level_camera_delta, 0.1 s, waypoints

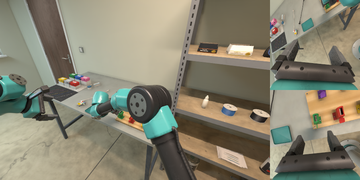R -155 531 649, 23 83 51, 84 9 -53, 70. L -414 355 452, 32 67 67, 45 52 -73, 94. Camera 677, 0 49 87, 100 0 0

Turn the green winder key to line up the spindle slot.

done
